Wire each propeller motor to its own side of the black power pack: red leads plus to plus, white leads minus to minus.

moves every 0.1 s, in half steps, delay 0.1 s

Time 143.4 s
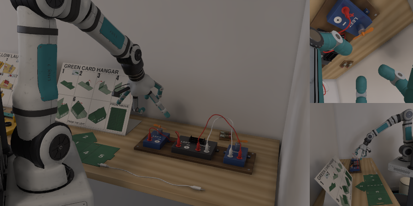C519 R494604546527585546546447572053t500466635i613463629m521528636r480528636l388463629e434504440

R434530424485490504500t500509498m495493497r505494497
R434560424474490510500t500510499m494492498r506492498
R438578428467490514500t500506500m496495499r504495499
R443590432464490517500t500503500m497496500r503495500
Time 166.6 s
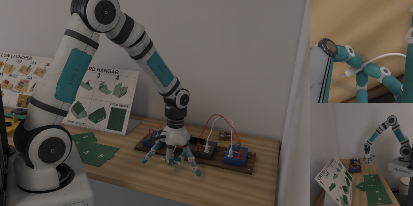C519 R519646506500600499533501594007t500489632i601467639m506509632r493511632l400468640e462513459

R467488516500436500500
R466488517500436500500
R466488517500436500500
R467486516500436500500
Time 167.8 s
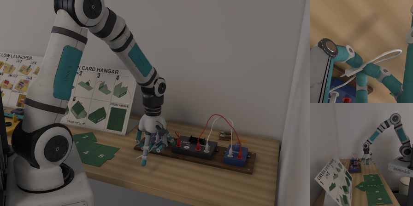C519 R500642520500600499414500552007t500489632i601467639m506509632r493511632l400468640e452510461

R503528552500478500500
R505526546500486500500
R507518534503492499500
R505510522503496499500
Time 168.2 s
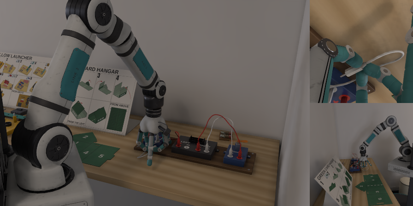C519 R501648531500600499408500538007t500489632i601467639m506509632r493511632l400468640e457515470

hold
R499500502
hold
hold
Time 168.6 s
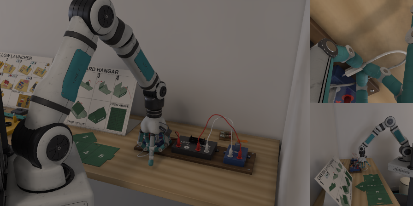C519 R501649533500600500407500537007t500489632i601467639m506509632r493511632l400468640e458517472

R501498503500498500500
R504496506
R504492506
R504486506
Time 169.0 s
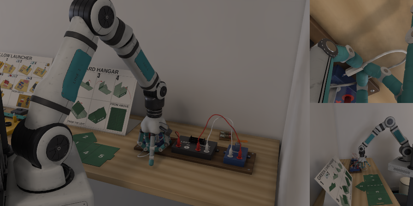C519 R501649534500600500407500537007t500489632i601467639m507509632r494511632l400468640e458517473

R502482505
R502482505
R504482506
R504482506503500499500
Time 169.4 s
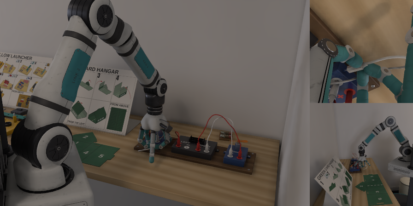C519 R502646534500600500407500537007t500489632i601467639m507509632r494512632l400468640e457516472

R503482508505500498500
R503484508508500497500
R503484508511500496500
R503484508511500496500
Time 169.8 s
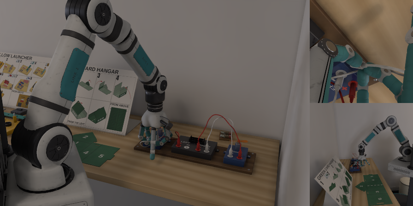C519 R502643536501600504407500537008t500488633i601467639m507509632r494512632l400468640e456515470

R503486508511500496500
R505488509511500496500
R505488509511500494500
R504490511511500496500
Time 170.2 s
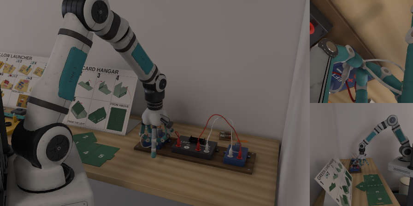C519 R504640539504599511407500537006t500489633i601467639m507509632r494509631l400468640e455514468

R503492512508500497500t500506496i499500501m496496497r502497498
R506492511505500498500
R501484503
R498476495m496495496
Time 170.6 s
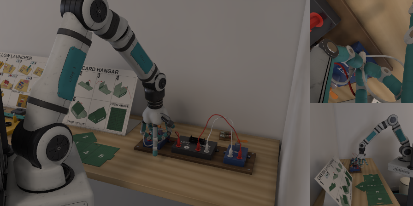C519 R505639542506599516407500537006t500490633i599468641m507509633r493509632l400468640e454513467

R497472492
R498474495
R497484497
Rt500506495r503496496
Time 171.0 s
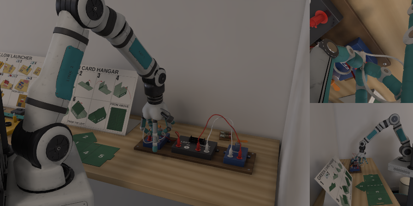C519 R504634541506598516407500537006t500490633i598468641m507509633r493509632l400468640e452511464

R499498497
Rm495494495
R498498495t500508493m495493494r504494495
R494498484t500512490i502499498m492490491r506491492
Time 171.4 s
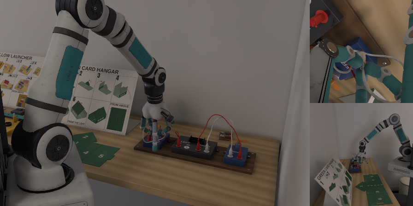C519 R504633541506598516407500537006t500490633i598468641m507509633r493509632l400468640e452511464

R489496471t500513489m492489490r507491492
R485490447500506500500
R484486429499514502500i503499498
R493484424498526505500r507490491
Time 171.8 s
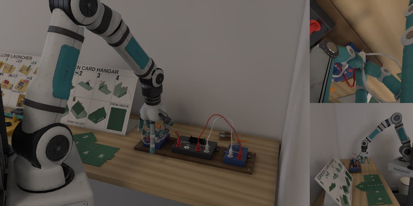C519 R502633533507598516408500539006t500490633i596469643m507509633r493509632l400468640e450509459

R506484433495538506500
R524488452494552508500
R535492472495560506500
R542494486495564506500
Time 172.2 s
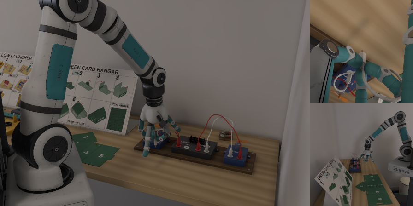C519 R504630520506599511425497566006t500490633i598468641m507509633r493509632l400468640e446507452

R541496492495566506500
R544498496496568505500
R542500495497566503500
R542498495497566503500
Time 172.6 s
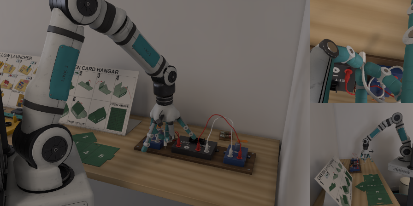C519 R514630519506600505465497594006t500490633i598468641m507509633r493509632l400468640e451508455

R541498497497566503500
R540498503497560501500
R541498512498554499500
R540498527496542498500
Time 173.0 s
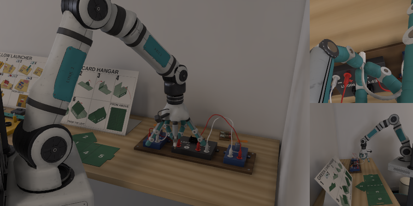C519 R522630519505600500510499599006t500490633i598468641m507509633r493509632l400468640e457511459

R538498542498532499500
R535498553498522499500
R533498557500516500500
R527498552501510498500
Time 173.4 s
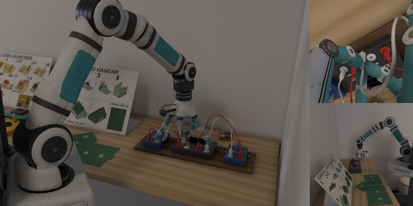C519 R531630529505600497532502595006t500490633i598468641m507509633r493509632l400468640e464516467

R521498540501508498500
R510498522
hold
hold
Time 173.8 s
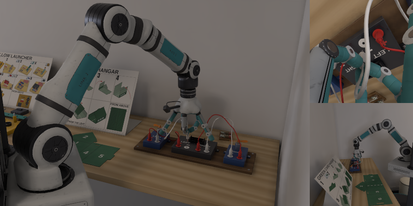C519 R535630536505600496537501593006t500490633i598468641m507509633r493509632l400468640e468521473

hold
hold
R501500498
R501504498501500503500
R499508497
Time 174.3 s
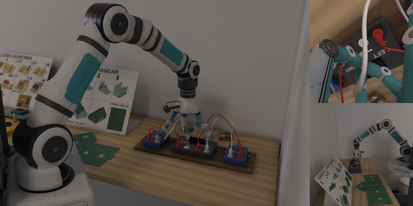C519 R535630536506600497537501593006t500490633i598468641m507509633r493509632l400468640e468521473

R500510496502502505500
R499510497
R499510497501500503500
R499508497501498503500
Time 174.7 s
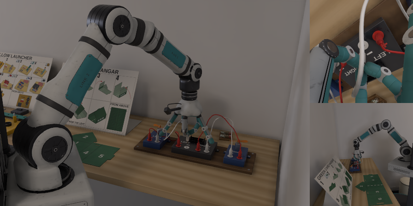C519 R535632536503600497538501593006t500490633i598468641m507509633r493509632l400468640e470522473

R499508497501500503500
R499510497
R499510497
R499510497
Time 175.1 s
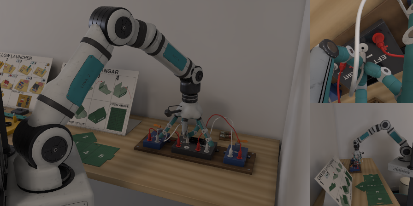C519 R535635536501600498537502593006t500490633i598468641m507509633r493509632l400468640e471523474

R499510497
R499510497
R499510497
R497512497
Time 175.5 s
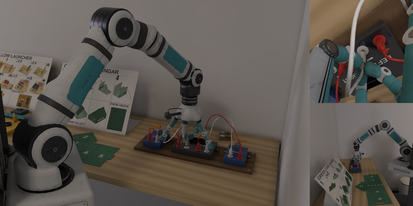C519 R535637536501600498537502593006t500490633i598468641m507509633r493509632l400468640e471524474

R497514497
R497514497
R497514497
hold
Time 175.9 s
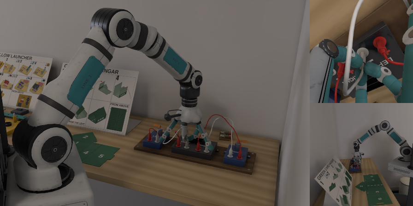C519 R535638536501600498537501593006t500490633i598468641m507509633r493509632l400468640e472525475

R499512497
hold
hold
hold
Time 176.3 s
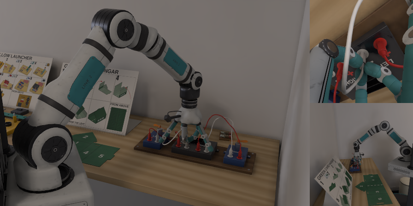C519 R535640536501600498537502593006t500490633i598468641m507509633r493509632l400468640e472525475

R496506494
R494506493
R497506492
R501506494
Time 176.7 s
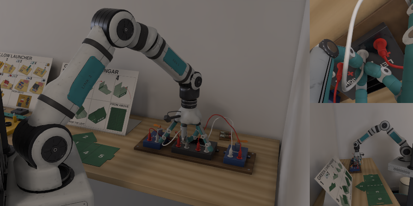C519 R534640536501600498537501593006t500490633i598468641m507509633r493509632l400468640e472525475

R503506497499500502500
R502506501
R497506501
R494506499
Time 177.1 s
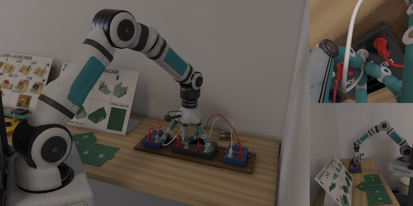C519 R535640536500600498537502593006t500490633i598468641m507509633r493509632l400468640e472525475

R494506495
R495506491
R497506492
R500506496
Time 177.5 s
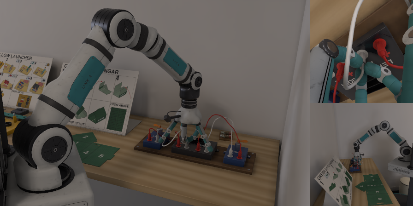C519 R534640536501600498537501593006t500490633i598468641m507509633r493509632l400468640e472525475

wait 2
R499504497
R499500497t500510492i501500499m494492493r506493494
Rt500504497m498497498r502497498
Rt500499500i501500500m500501500r500501500
hold
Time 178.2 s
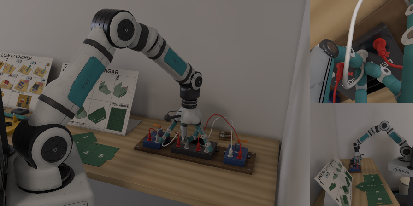C519 R534640536500600498537502593006t500490633i596469642m507509633r493509632l400468640e472525475

Rt500498500m501501500r499501500
Rm501502500r499501500
Rt500496500i500499500m502503500r498503500
Rt500493500i505498497m504506500r496506500l496499497
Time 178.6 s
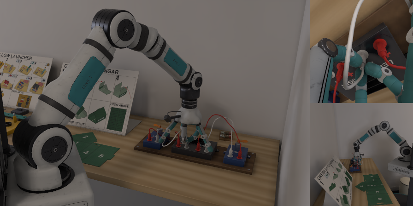C519 R534640536500600498537502593009t500488633i598468641m508510633r492510632l400468640e472525475

R499498497t500492500i509497493m505507500r495507501l492497493
Ri510497492m503505500r497505501
Ri507498494l494498495
Rl494498495
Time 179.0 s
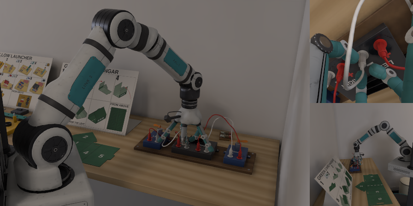C519 R534640536500600498537502593024t500480633i603466638m512516633r488516632l397467638e472525475

R499496497t500499500i504499497r499501500l495498496
R499488497t500495500i505499496m503503500r497504500l490497491
R499474497503500499500t500492500m505506500r495507500l492498493
R497452497507500494500t500490500m506509500r494509500l496499497
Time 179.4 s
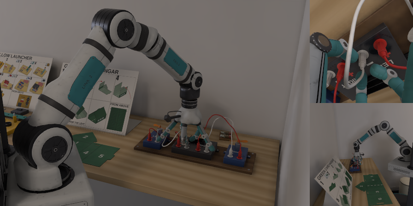C519 R534639536500600498537502593027t500478633i606465635m513518633r487517633l393465634e472525475

R496430494515500487500t500489504i504499497m507510504r493510504l497499497
R497410492526500477500t500490507m506509507r494509507
R495398491535500467500i504499496
R492394488540500461500i503499497
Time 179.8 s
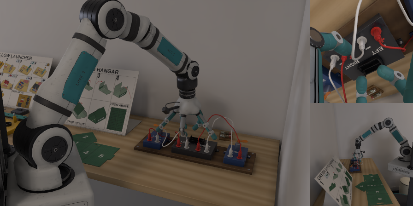C519 R534626536510599509537488592053t500465637i610465632m520528636r480528636l388464630e464516466

R487400481541500459500t500497502
R476418465534500465500t500499500
R464442449525500474500t500500499
R450468427510500487500
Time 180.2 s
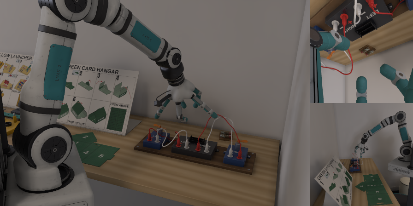C519 R532605532536586535528454584061t500461641i613464629m522531639r478531639l387463629e444505447

R436490409499500497500
R427508410491500505500
R424520421488500512500
R423530452485500519500
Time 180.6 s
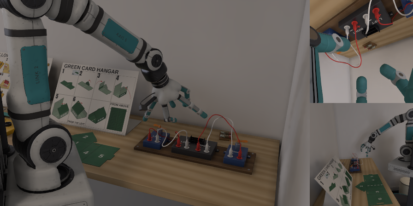C519 R519602516541583537526450583060t500462639i613464629m522531639r478531639l387463629e427503431

R422538482482500525500
R430542510481498527500
R444538523484498526500
R469522519
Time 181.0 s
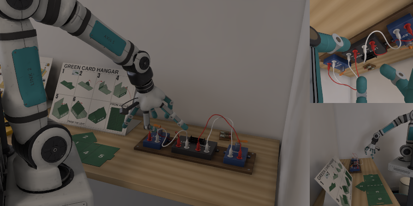C519 R503609510528592528532464588060t500462639i613464629m522531639r478531639l387463629e425504427

R490508507497500507500
hold
hold
R499498497
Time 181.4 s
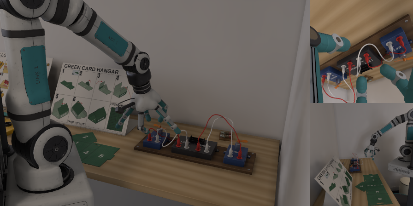C519 R499613513521595524534470589060t500462639i613464629m522531639r478531639l387463629e428503431

hold
hold
hold
hold
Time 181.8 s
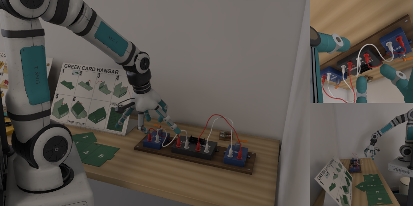C519 R499613513521595524534470589060t500462639i613464629m522531639r478531639l387463629e428503431

hold
hold
hold
hold
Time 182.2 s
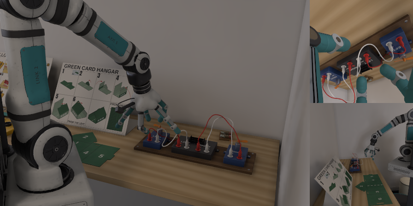C519 R499613513521595524534470589060t500462639i613464629m522531639r478531639l387463629e428503431

done
